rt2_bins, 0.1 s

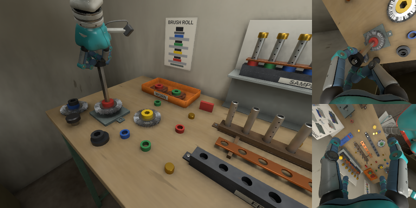R 354 -271 559, 0 0 -100, 0 100 0, 126, tips 0 -73 123, 72 0 123, 0 72 123, -72 0 123. L 442 385 193, 28 33 -90, 10 -95 -31, 0, tips 0 -23 85, 29 0 126, 0 -30 126, -19 0 91. Base. Head 28 31. Camera 155 42 309, 75 40 -52, 47 -88 0

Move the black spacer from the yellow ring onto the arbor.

0 128 128 128 128 128 128 0 128 128 128 128 128 128 128 128 128 128 128 128 128 128 119 128 128 128 255 128 128 128 128 128 128 128 128 128 128 128 128 128 128 128 128 128
